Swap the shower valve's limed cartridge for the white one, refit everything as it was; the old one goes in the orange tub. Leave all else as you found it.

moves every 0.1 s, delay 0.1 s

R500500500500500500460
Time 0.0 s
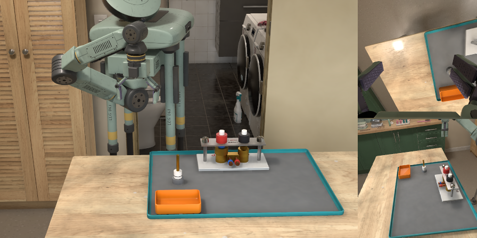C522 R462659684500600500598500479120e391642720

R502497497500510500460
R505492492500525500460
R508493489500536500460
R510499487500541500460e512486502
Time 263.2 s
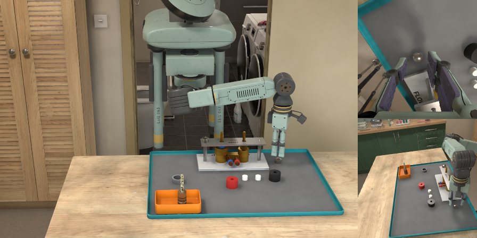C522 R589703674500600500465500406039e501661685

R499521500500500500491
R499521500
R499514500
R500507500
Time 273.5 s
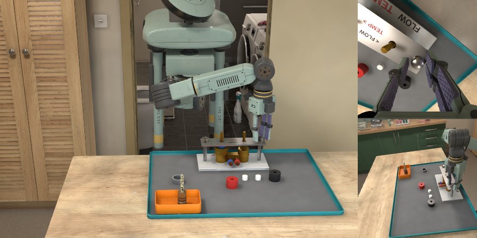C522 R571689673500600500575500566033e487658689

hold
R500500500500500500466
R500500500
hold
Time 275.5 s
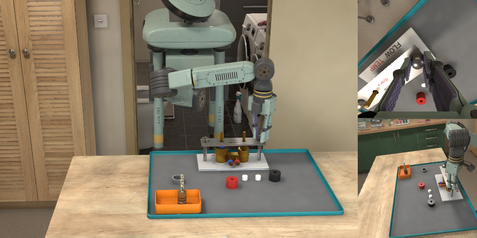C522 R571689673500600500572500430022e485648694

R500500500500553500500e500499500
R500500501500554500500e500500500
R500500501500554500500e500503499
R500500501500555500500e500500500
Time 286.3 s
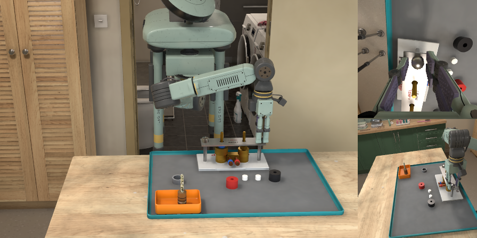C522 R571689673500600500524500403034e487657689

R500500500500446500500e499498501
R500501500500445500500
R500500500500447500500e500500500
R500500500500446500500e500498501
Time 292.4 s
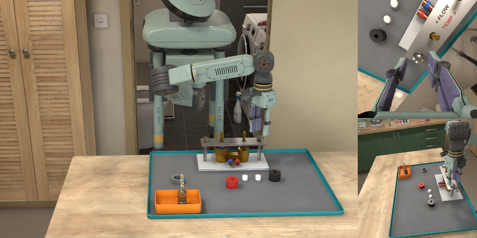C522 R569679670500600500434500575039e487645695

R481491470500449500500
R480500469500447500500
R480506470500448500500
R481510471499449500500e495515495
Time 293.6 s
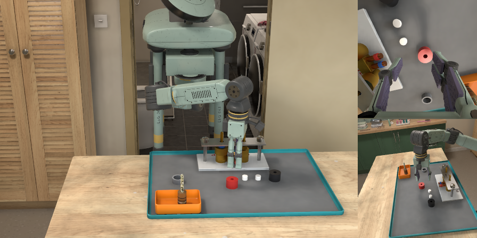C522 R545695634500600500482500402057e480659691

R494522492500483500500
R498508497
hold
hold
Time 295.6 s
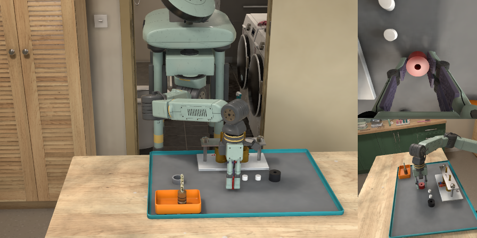C522 R542711631500600500503500400037e476668689

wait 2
R500486504
R499472510
R497463519
R495461527
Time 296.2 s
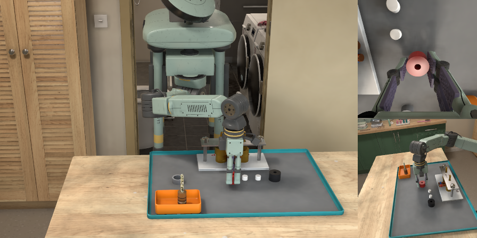C522 R542705633500600500503500400037e476665690

R495463532
R494465536
R494468538
R494470539
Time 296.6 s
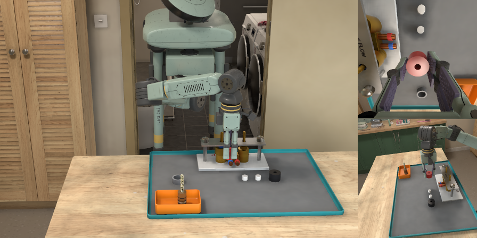C522 R540686648500600499503499400037e469654698

R493473541
R494477542
R494489537
R495500528
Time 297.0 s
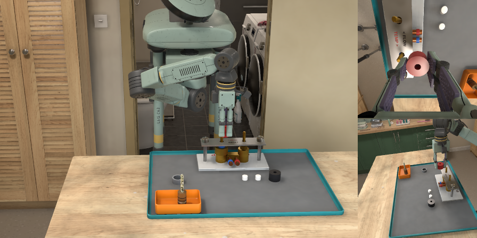C522 R537676666500600499503499400037e462649705

R498504515
hold
hold
R500500500
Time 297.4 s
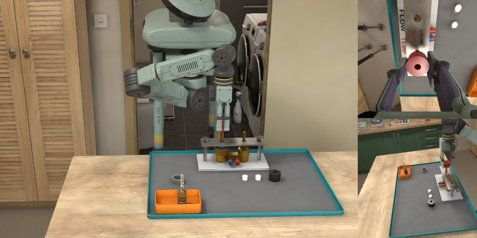C522 R536677672500600500503500400037e460650706

hold
R500501500
R500503500
R500507500
R500509500
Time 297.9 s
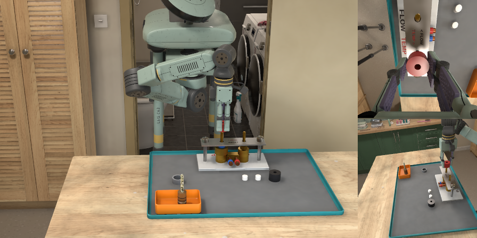C522 R536677672500600500503500400037e460650706

R500512500
R500516500
R500519500
R500523500
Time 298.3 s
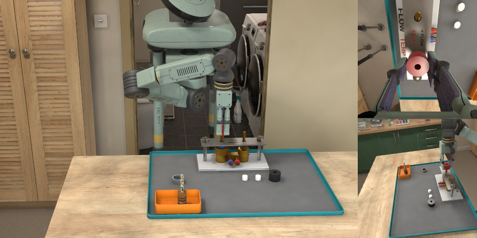C522 R536682672500600499503499400037e458653706

R500525500
R500523500
R500519500
R500514500
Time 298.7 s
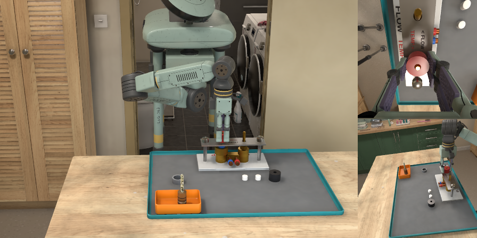C522 R536688672500600499503499400037e457655705

R500513500
R500512500
R500508500501500500500
R500505500
R500504500
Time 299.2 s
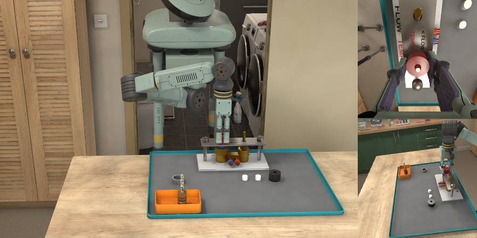C522 R536688672500600499503499400037e457656705

hold
hold
R500501500
R500498500
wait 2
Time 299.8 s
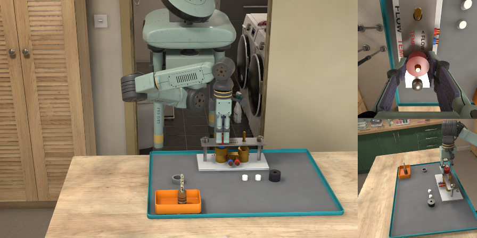C522 R536688672500600499503499400037e457656706

R500498500500500500521
hold
hold
hold
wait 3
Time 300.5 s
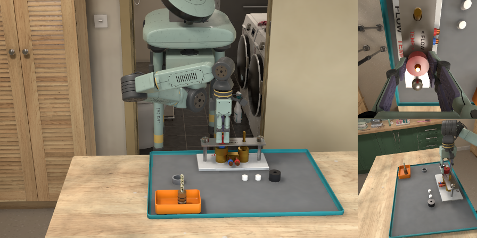C522 R536688672500600499503499400045e457655706

hold
hold
hold
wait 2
R501485500
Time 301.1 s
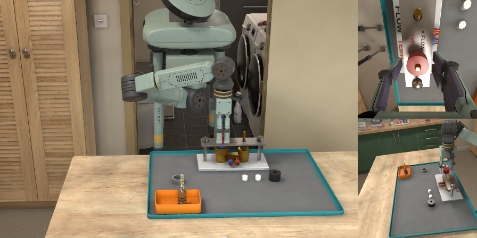C522 R536688672500600499503499400058e457655705

R504470497
R516468489
R530477481
R538493475
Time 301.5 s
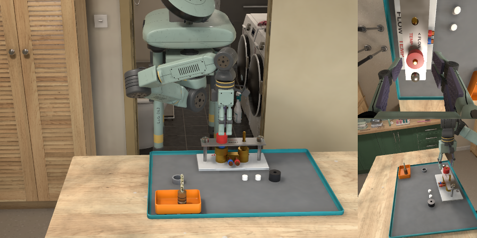C522 R541677669500600500503500400058e467648702

R542505472
R542515472
R540520473
R538524474
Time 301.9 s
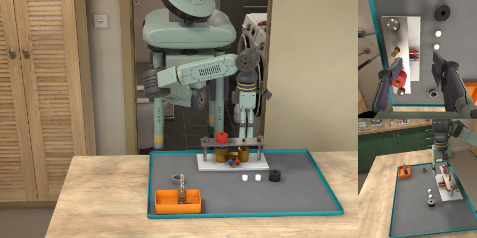C522 R557678658500600500503500400058e481648695

R537527475
R536532476
R532535479
R523535485
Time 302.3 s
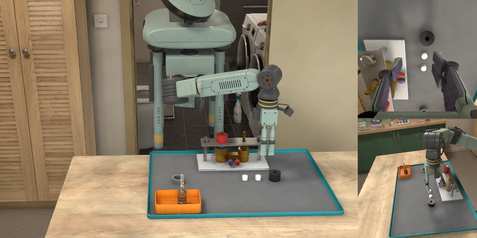C522 R573690647500600500503500400058e497654688

R514532490
R506520495
hold
hold
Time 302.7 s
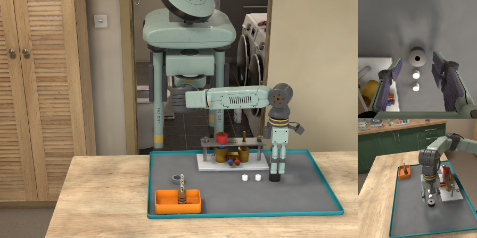C522 R580702642500600500503500400058e503660685

R500500500500500500500
hold
R500502500
R499511500
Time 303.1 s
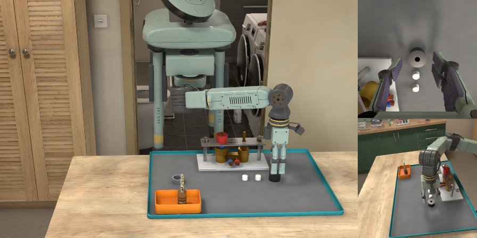C522 R580702642500600500503500400058e503660685

R499520500500500500487
R500520500
R500514500
R500507500
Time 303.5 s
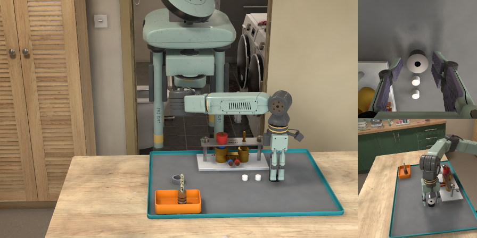C522 R580709642500600500503500400054e501663684

hold
R500500500
R500500500500500500460
R500500500500500500460
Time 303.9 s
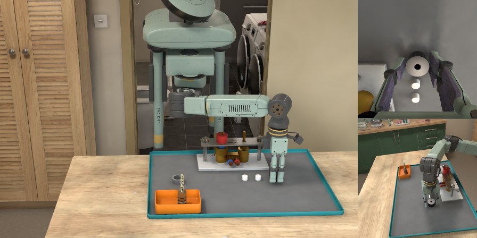C522 R580711642500600500503500400044e501664684

R500500500500500500460
R500500500500500500460
hold
hold
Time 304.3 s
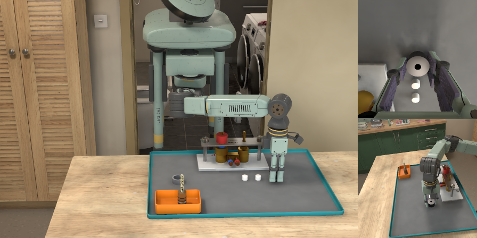C522 R580711642500600500503500400037e501664684

hold
hold
hold
hold
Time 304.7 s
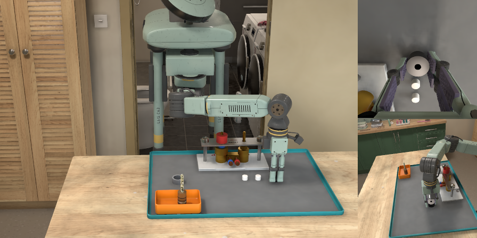C522 R580711642500600500503500400037e501664684

R497486503
R494472507
R489464514
R485463519
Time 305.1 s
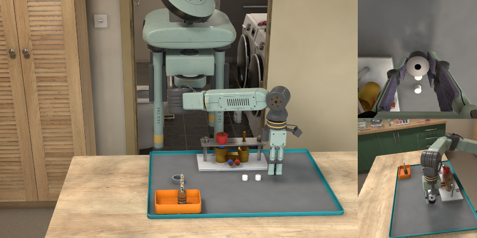C522 R578703644500600499503499400037e500660685

R482463523
R480465526
R478468528
R477470529
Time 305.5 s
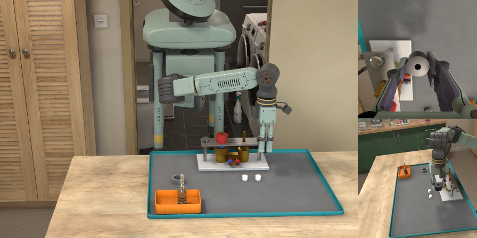C522 R570687655500600499503499400037e492652690

R476473530
R476477531
R478489527
R483499521
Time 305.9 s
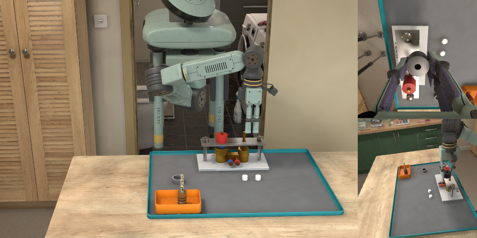C522 R560676668500600499503499400037e481646697

R492503511
R498502503
hold
R500500500
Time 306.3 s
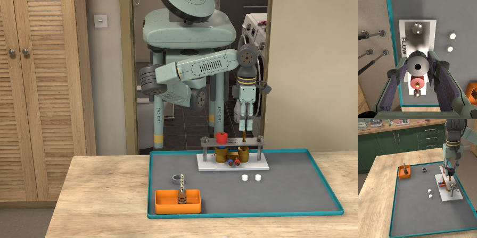C522 R556677673500600500503500400037e475646699

hold
R500501500
R500503500
R500507500
R500510500
R500513500
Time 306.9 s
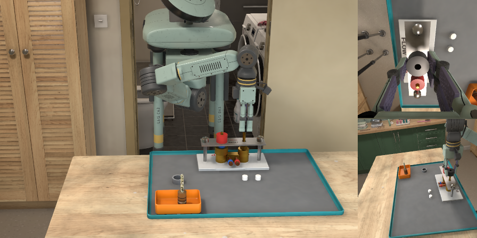C522 R556678673500600500503500400037e475647699

R500515500
R500518500
R500522500
R500523500
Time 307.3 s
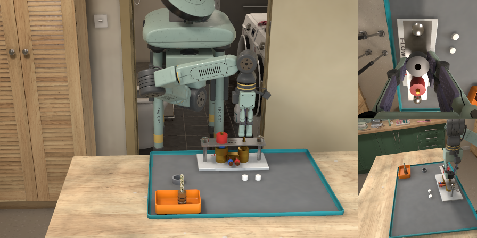C522 R556684673500600499503499400037e473650698

R500523500
R501518500e498512495
R500513500e499509496
hold
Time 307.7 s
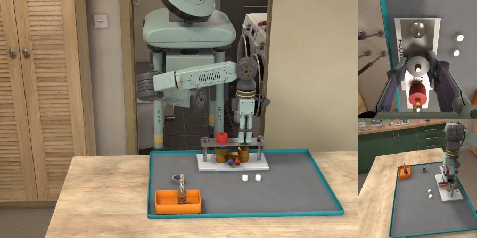C522 R556688673500600499503499400037e473652697

hold
R500508500
R500505500
R500504500
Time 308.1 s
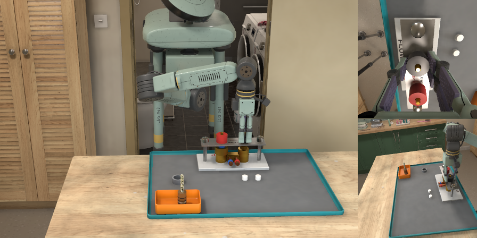C522 R556688673500600499503499400037e472652697

hold
hold
R501501500
R501498500
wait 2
R500498500500500500521
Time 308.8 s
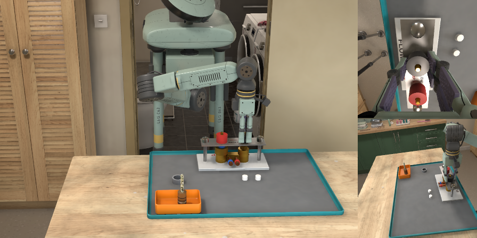C522 R556688673500600499503499400037e473652697

hold
hold
hold
hold
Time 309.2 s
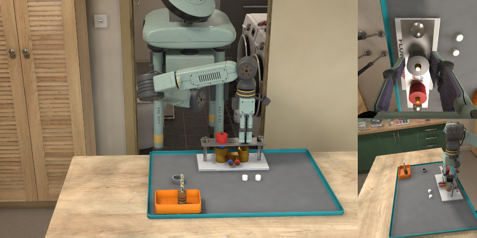C522 R556688673500600499503499400051e473652697

hold
hold
hold
R500486500
R500471497500500500478
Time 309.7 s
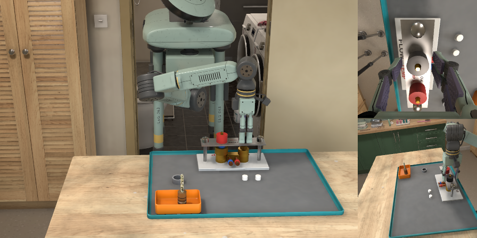C522 R556687673500600500503500400058e473652697

R500467486
R499473473
R498492463
R498513459
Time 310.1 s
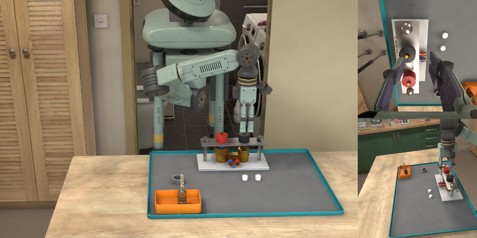C522 R556675665500600500503500400043e477647697

R499527460
R499534465
R499540471
R498543476
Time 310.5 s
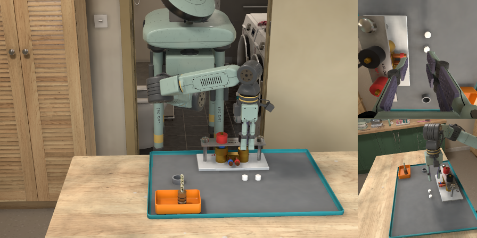C522 R555689647500600500503500400036e481655692

R499540485
R500533493
R500519497
hold
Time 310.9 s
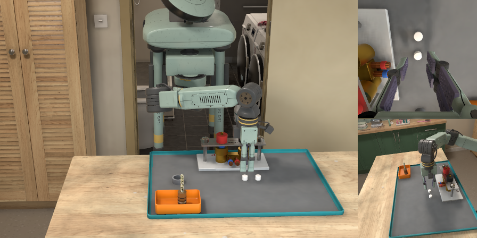C522 R555702643500600500503500400036e480661690

hold
hold
R500512500
R499522500500500500489
R499521500
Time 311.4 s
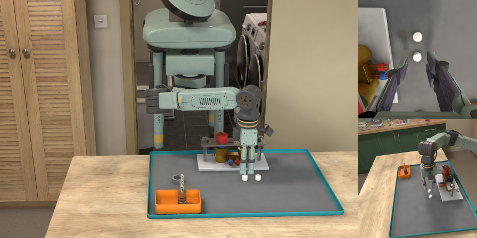C522 R555705642500600499503499400036e480663690

R500515500
hold
R500502500
hold
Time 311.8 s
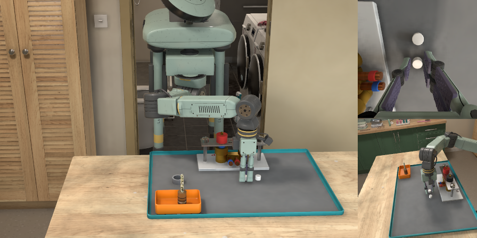C522 R555712642500600499503499400025e478666689

R500500500500500500475
hold
hold
hold
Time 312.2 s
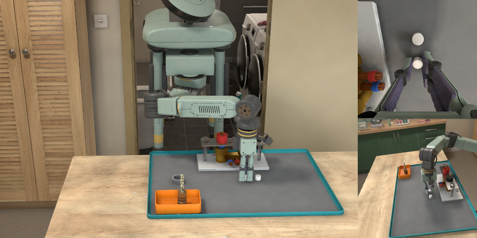C522 R555712642500600499503499400017e478666689

hold
hold
hold
hold
